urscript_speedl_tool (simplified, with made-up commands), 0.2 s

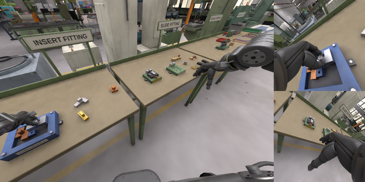R 308 267 348, 0 100 0, -12 0 99, 81, tips 13 -10 103, 18 89 104, 3 90 105, -11 90 102, -24 88 86. L -512 434 219, -1 99 13, 74 9 -67, 10, tips 12 -28 104, 20 -51 106, 5 -49 105, -8 -36 47, -18 -35 42. Base. Camera 507, 0 70 72, 100 0 0

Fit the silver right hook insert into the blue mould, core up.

right: speedl(in_tool([0.000, 0.000, 0.000, 0.00, 0.00, 0.00]), a=5)
right: rq_move(0)
right: set_thumb([0.000, 0.000, 0.000])
right: set_index([0.000, 0.000, 0.000])
right: set_middle([0.000, 0.000, 0.000])
right: set_ring([0.000, 0.000, 0.000])
right: set_little([0.000, 0.000, 0.000])
left: speedl(in_tool([-0.002, 0.002, 0.023, 0.00, -0.01, -0.02]), a=5)
left: rq_move(255)
left: set_thumb([0.000, 0.000, 0.000])
left: set_index([0.000, 0.000, 0.000])
left: set_middle([0.000, 0.000, 0.000])
left: set_ring([0.000, 0.000, 0.000])
left: set_little([0.000, 0.000, 0.000])
set_base([0.000, 0.000, 0.00])
